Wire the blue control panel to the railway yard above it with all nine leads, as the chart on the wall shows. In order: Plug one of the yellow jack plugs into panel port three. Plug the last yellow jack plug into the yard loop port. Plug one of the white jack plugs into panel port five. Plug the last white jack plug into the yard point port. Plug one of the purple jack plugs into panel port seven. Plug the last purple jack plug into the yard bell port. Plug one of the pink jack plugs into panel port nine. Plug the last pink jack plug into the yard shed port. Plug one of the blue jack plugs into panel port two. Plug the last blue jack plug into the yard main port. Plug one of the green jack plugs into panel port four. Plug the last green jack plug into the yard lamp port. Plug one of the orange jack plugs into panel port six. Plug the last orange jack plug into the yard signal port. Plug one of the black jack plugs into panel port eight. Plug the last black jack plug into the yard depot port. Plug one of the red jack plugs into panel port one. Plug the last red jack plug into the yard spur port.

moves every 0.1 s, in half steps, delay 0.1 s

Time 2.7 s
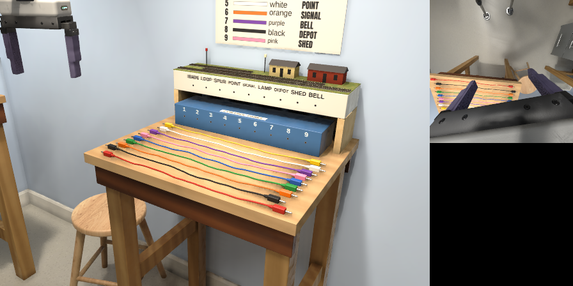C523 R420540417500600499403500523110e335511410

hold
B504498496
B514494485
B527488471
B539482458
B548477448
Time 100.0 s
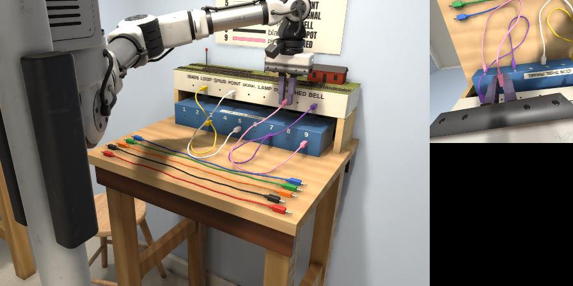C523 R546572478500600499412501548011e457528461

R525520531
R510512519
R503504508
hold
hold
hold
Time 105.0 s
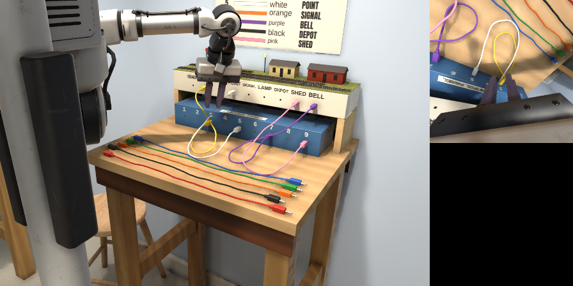C523 R493579492486597521404493471020e412526454

R411518510509466503500
R411518510511464502500e446498473
R409518512512464504500e447494470
R409518512512464504500
R412520512511464502500
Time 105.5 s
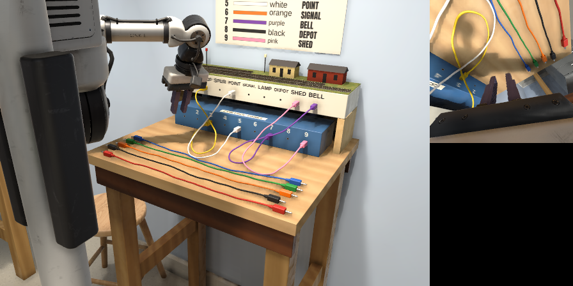C523 R471583494477594525417494444020e400526448

R411522510509466503500
R416524510509466503500e460504471
R424528509511468502500
R442530507508478502500
R463528505504488502500
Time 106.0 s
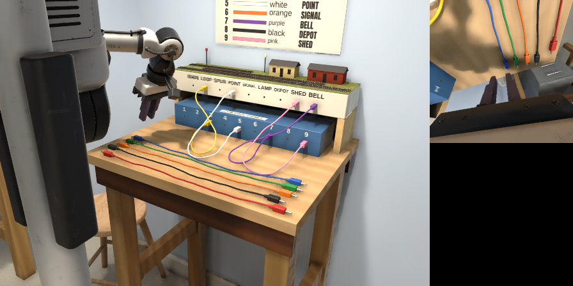C523 R447590498466591525441500419020e387529440

R482518502501494502500
hold
hold
hold
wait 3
R499516498
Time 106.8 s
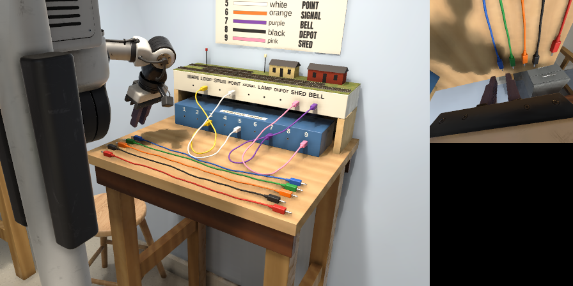C523 R444593498465590524444500417020e386530439

R499532498499498498500
R499540498e498514501
R499538498
R499532498
R502524499
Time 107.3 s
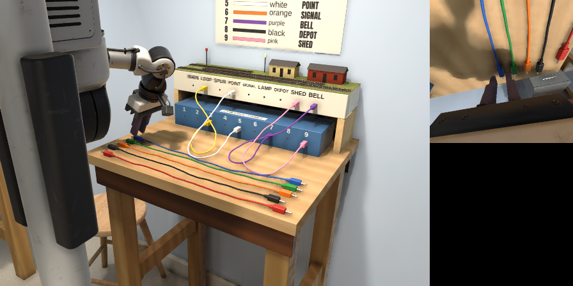C523 R443601498465591523445500417020e386534440

R500514500
hold
R500500500
R500500500500500500480
hold
R500500500
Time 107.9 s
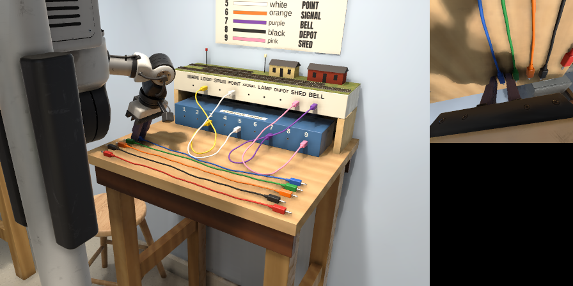C523 R444604498465591523445500417020e386536440

hold
hold
hold
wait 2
R500474500500504500500
R501452502500508500500
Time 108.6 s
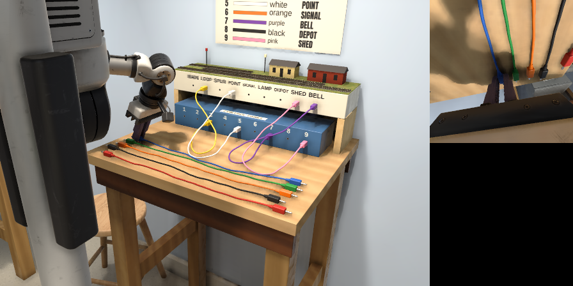C523 R444602498465591524444500417011e386535440

R501448502500520500500
R504456502500532500500e485470481
R506462506500536500500e485474481
R509462506500536500500e485476481
R510464508500536500500
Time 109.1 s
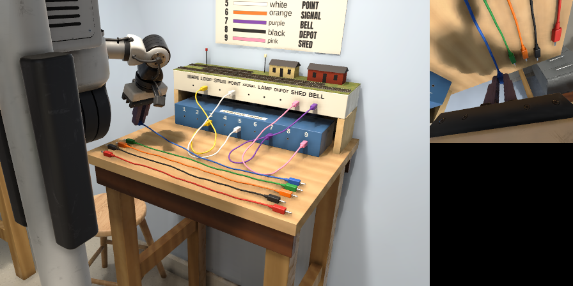C523 R445591498472591531426501432011e383529436

R513464508500538500500
R518466512500538500500
R520468513500538500500
R524470515500536500500
R525472517500536500500e501490497
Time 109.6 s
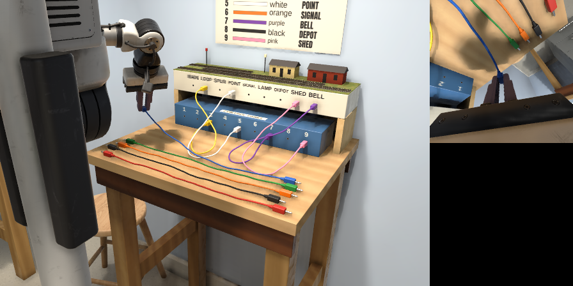C523 R450581502486591540406501465011e380526432

R528476517500538500500
R531480518500538500500
R534484519499536498500
R535486520500536500500
R535488520500538500500e509504511
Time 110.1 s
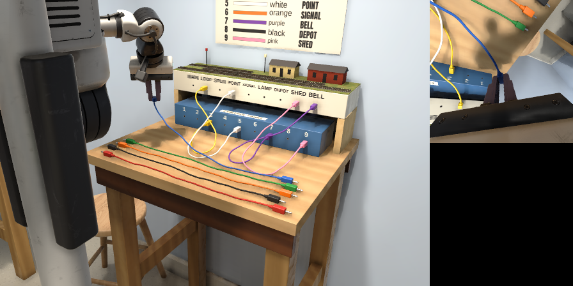C523 R457576506499591542400501495011e381526433

R535488520500538500500e509504511
R535488520500538500500e510508512
R535492520500536500500e512510514
R535496520502536499500e513516516
R535502520502536499500e513518516
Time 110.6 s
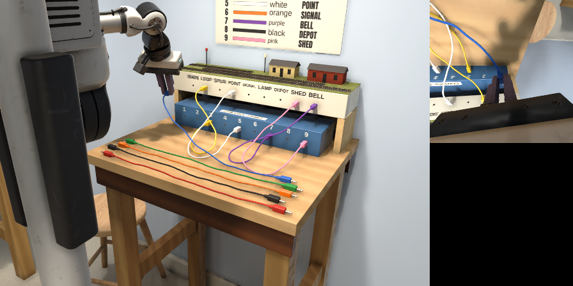C523 R467573512513591540405501530011e384527436

R534512519500538500500e513522516
R529522515500534500500e512522514
R520540513500520500500
R511556510
R507566507
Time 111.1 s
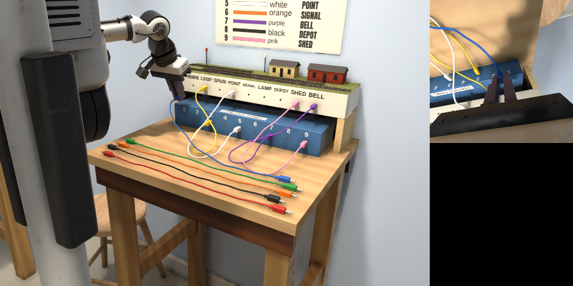C523 R474582516524590536416501554011e387535441

R505564504
R515556497e507526507
R528544491e511516510
R534532490e516512513
R532524491e515510512
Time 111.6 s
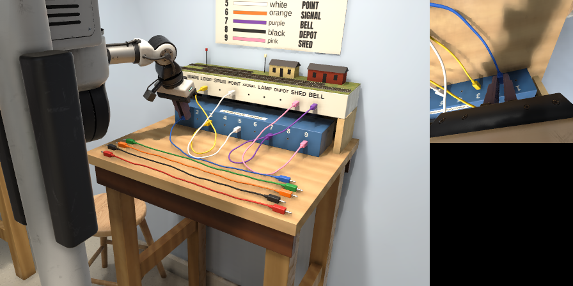C523 R479595515523590536415501553011e390542444

R522512493e510504508
R507504496500502500500e502502503
Re500500500
hold
hold
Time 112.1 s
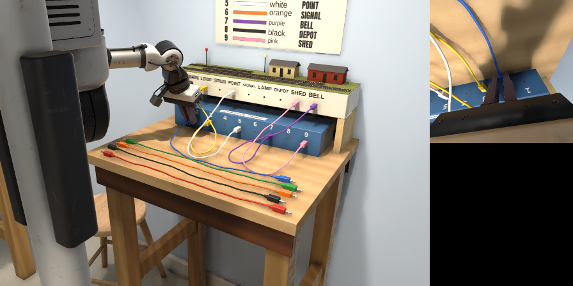C523 R482597514524590536416501554011e391542445

hold
R500500500
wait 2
R501500502
R503500505
R504500507
R505500508
R507500510
R507500510
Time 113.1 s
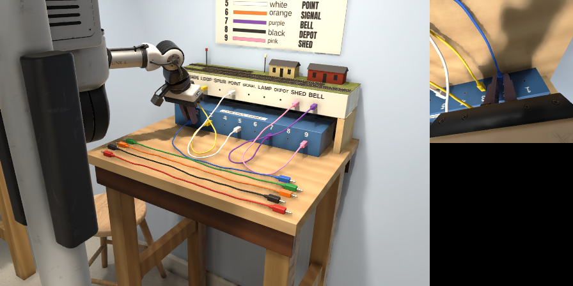C523 R483597516524590536416501554011e392543445

R507500510
R507500510
R508500512
R508500512
R509500513
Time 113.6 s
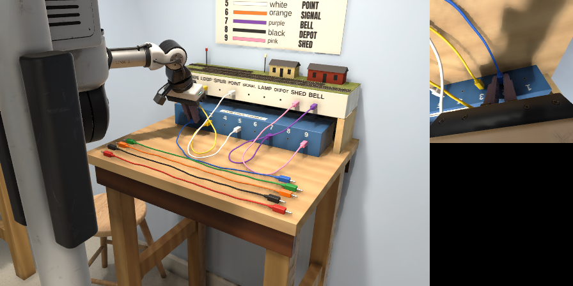C523 R484597518523591535416501554011e394543447

R511500517
hold
R504500507
R501500502
R500500500
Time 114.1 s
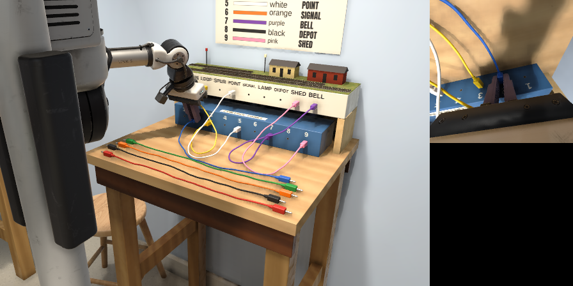C523 R485597519523591535416501554011e396543448

hold
hold
R502500499500500500515
R502500499500500500509e498494501
Re500492500
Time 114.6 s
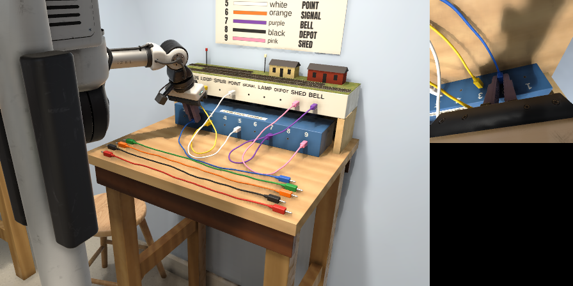C523 R485597519524590536416501554011e395543447

hold
hold
hold
R498500501
hold
hold
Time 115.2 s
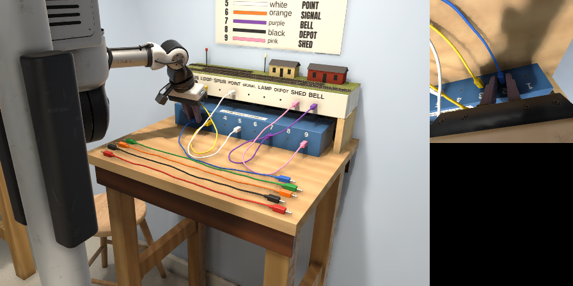C523 R485597519524590536416501554020e395542447

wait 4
R499500498
hold
hold
hold
R488480482
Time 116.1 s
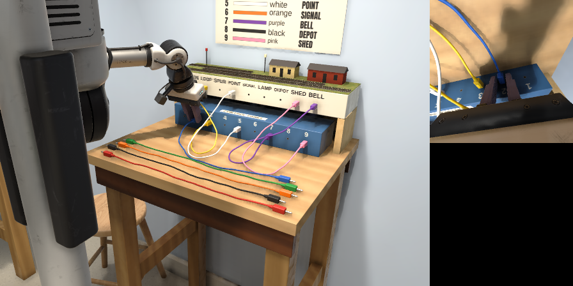C523 R485597518524590536416501554020e395542447

R475460459
R470448443499510503500
R476448434497522507500e463468469
R493456428497530509500e475464476
R512466423496534512500e490468488
